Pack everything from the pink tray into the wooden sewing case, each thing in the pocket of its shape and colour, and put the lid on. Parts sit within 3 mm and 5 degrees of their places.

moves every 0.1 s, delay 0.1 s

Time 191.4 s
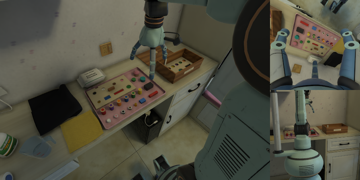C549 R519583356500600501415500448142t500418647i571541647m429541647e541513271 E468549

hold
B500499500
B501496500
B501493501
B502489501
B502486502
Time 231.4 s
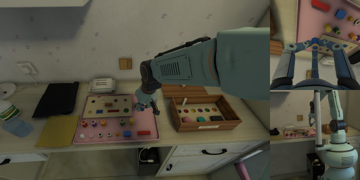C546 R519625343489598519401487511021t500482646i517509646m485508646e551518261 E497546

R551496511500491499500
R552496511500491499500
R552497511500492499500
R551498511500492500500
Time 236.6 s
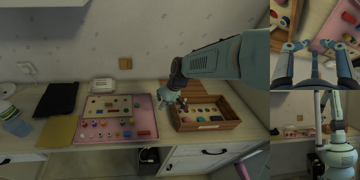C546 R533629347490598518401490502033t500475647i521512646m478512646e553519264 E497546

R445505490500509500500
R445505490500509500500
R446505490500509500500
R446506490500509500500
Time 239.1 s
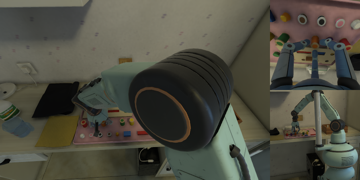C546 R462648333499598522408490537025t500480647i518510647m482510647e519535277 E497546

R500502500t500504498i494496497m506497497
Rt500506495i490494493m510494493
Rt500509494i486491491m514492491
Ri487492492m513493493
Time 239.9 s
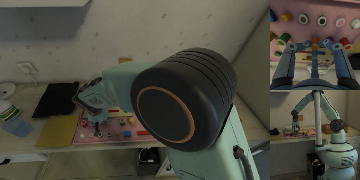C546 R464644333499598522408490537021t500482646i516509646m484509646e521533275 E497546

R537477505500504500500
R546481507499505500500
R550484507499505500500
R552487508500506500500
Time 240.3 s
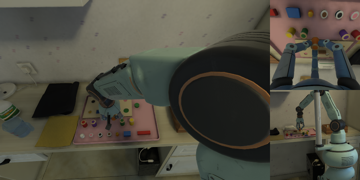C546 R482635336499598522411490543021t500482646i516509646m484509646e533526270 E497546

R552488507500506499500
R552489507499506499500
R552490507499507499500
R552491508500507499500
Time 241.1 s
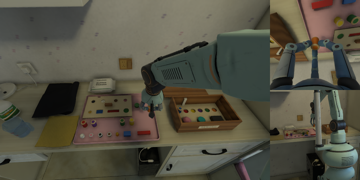C546 R529627343504598520421491560021t500482646i516509646m484509646e551518261 E497546

R552492508500508500500
R552492508500508499500
R552493508500508499500
R552494508500507499500
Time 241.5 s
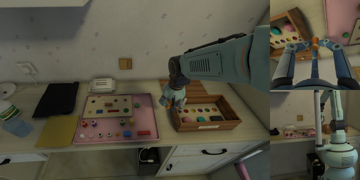C546 R552623346506598520429490569021t500482646i516509646m484509646e555517259 E497546

R552495507500507499500
R552496507501507499500
R553496508501507499500
R552498508500507499500
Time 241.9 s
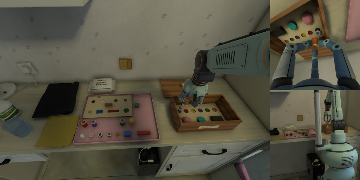C546 R575621349508598519436490576021t500482646i516509646m484509646e559518261 E497546

R553500509500507499500
R552502509500507499500
R552504508500506499500
R551509508501506499500
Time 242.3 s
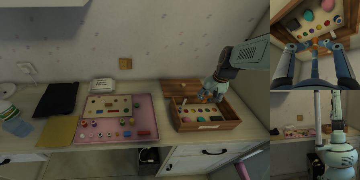C546 R599622353510598518444491582021t500482646i516509646m484509646e565522268 E497546

R550516507501506499500
R543526506501505499500
R536535506501505499500
R521538504500504499500
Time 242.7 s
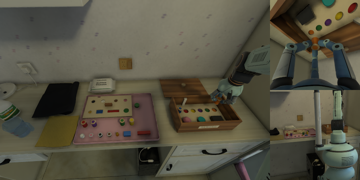C546 R618633356512598518451490587021t500482646i517509646m484509646e574528278 E497546

R509536501500503499500
R502524500
R499509500
R499503500
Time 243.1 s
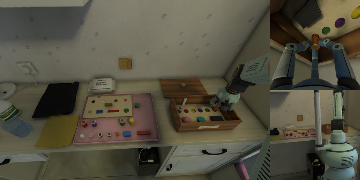C546 R621643356513598518453490588021t500482646i517509646m484509646e577532283 E497546

hold
R500500500
hold
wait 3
R500502499
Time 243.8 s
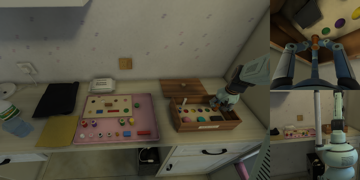C546 R621643356513598518453490588021t500482646i517509646m484509646e577532283 E497546

R500504499
R500506499
R500508500
R500508500
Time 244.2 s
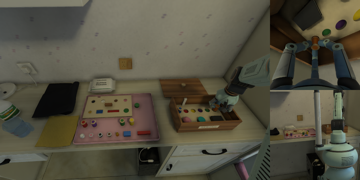C546 R621646356513598518453490588021t500482646i517509646m484509646e577533284 E497546

R500506500
R500504500
hold
hold
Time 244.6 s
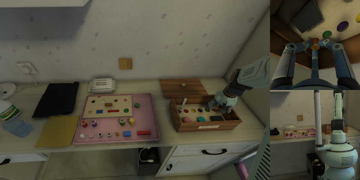C546 R621648356513598518453490588021t500482646i517509646m484509646e578534285 E497546

hold
Rt500504498i493496497m506498498
Rt500501500i499500500m501500500
Rt500498500i502501500m498501500
Rt500496500i504502500m497502500
Rt500493500i506503500m495503500
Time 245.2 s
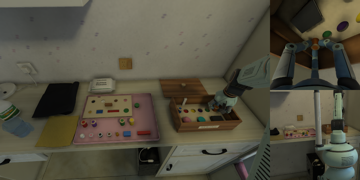C546 R621648356513598518453490588024t500481646i518510647m482510646e578534285 E497546

Rt500493500i505503500m495503500
Rt500496500i503502500
hold
R500493500
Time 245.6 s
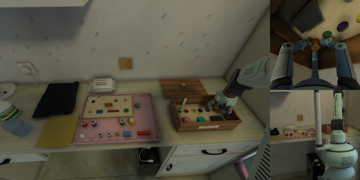C546 R621648356513598518453490588036t500474646i523513647m478513646e578534285 E497546

R499481500
R493471499t500501500i497498499m503499499
R483466498500502500500t500505498i492496497m507496497
R470469496499503501500t500501500i497499499m502499499
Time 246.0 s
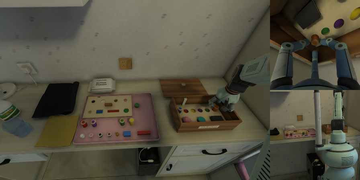C546 R618638355513598518454490588035t500474646i522512646m478513646e573529279 E497546

R458478495499503502500t500504499i494497498m505497498
R450485494499503502500t500498502i504502502m497502502
R448490493499503502500
R448494494499504502500t500498501
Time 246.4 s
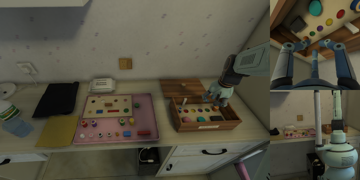C546 R600629353512598517458490590028t500476646i518511645m481511645e565523271 E497546

R447497494498504502500
R448499493498504502500
R448500493499504502500
R447500493499504502500
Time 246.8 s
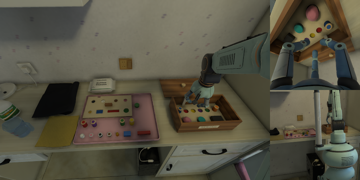C546 R576628350511598514464491593034t500475647i522512647m479512646e558520267 E497546

R447501494498504503500
R448502494498505503500
R448502494499505503500
R447503494499504502500
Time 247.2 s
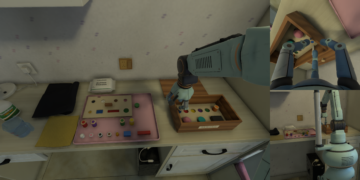C546 R553628347509599512471492595034t500475647i522512647m479513646e554520266 E497546

R447503494498505502500
R447503494498505503500
R447504494498505503500
R448504494499505502500
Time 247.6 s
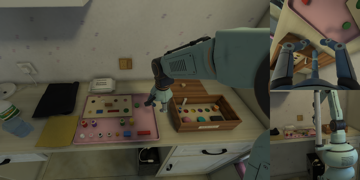C546 R529630344507599509479493597034t500475647i522512647m479513646e548522269 E497546

R447504494499505502500
R446504494498504503500
R447505494498504503500
R447505493498505502500
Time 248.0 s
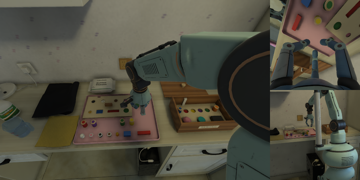C546 R505631341505600506486495599034t500475647i522512647m479513646e539525273 E497546

R448505494499505502500
R448505494499504502500
R447505494499504502500
R447505494499504502500
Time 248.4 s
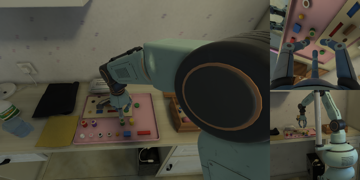C546 R482634338504600504493496600034t500475647i522512647m479513646e528531277 E497546

R448505494499504502500
R448506494498504502500
R447507493498503502500
R448508494499503502500
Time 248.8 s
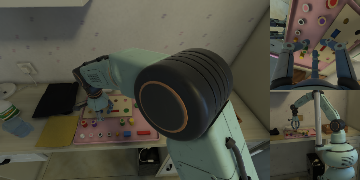C546 R459636335502600501499499600034t500475647i522512647m479513646e515540281 E497546

R449509494500503502500
R459511495500502501500
R473514497500502501500
R486513499
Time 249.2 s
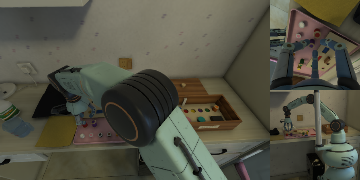C546 R439640333501600500503500600034t500475647i522512647m479513646e504551282 E497546

R495508499
R499504500
hold
R501500500
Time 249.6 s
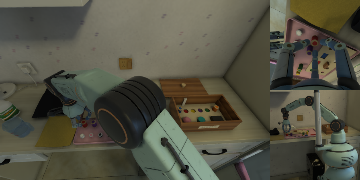C546 R437644332500600500504500600034t500475647i522512647m479513646e502552283 E497546

hold
hold
hold
R500505500
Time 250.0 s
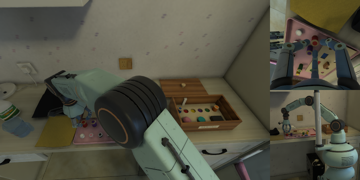C546 R437644332500600500504500600034t500475647i522512647m479513646e503552283 E497546

R501509499
R501510500
R500509500t500506500i494497500m505497500
R500507500t500512500i489494500m510494500
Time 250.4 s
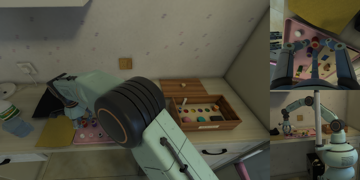C546 R437647332500600500504500600032t500476647i521512647m479512647e502553283 E497546

R500505500t500512500m510494500
Rt500502499i496498498m503498499
Rt500504496i492495494m507496495
Rt500507495i487492491m512493492
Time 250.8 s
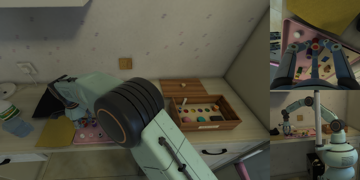C546 R437649332500600500504500600022t500482647i517510647m483509647e502554283 E497546

Rm512494493
R501498500t500508496m511495494
R502487500i488494494m511496495
R505475501
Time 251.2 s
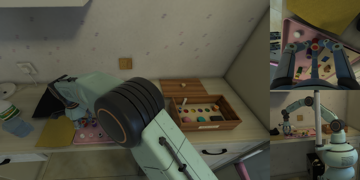C546 R438646332500600500504500600021t500482646i516509646m484508646e503552283 E497546

R517469502
R530467504
R541471507
R547479507499500500500
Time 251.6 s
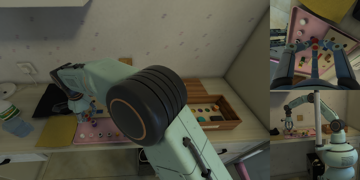C546 R449633334500600501504499600021t500482646i516509646m484509646e512542281 E497546

R550485508
R552488508
R552490508
R552491508
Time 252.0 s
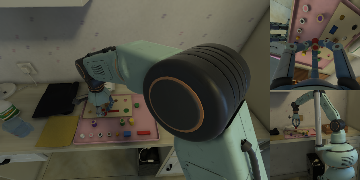C546 R472628338499600500504500600020t500482646i516509646m484509646e527532278 E497546

R551492508
R552493508
R552494508
R552494508
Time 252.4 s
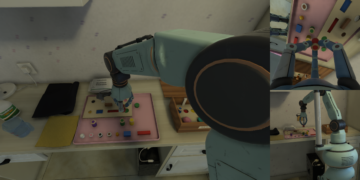C546 R495624341499600500504500600020t500482646i516509646m484509646e538526274 E497546

R552495508
R552496508
R553496508
R551497508i488493494m512496495
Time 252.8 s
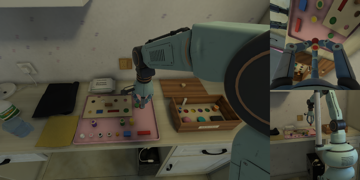C546 R518622345499600500504500600020t500482646i516509646m484509646e547523271 E497546

R552498508
R552499509
R552500509
R552501508
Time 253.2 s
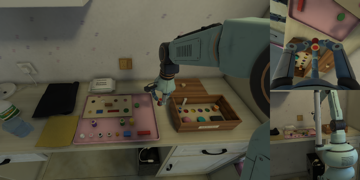C546 R542622348500600500504500600020t500482645i517509646m484509646e553522270 E497546

R552502508
R551505508
R552509509
R550515508500500500500
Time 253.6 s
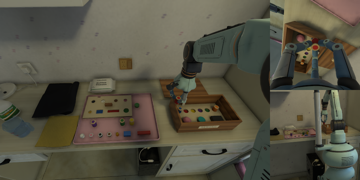C546 R565624352500600500504500600020t500482645i517509646m484509646e558524274 E497546

R541524507
R530532505
R516536503
R505534501
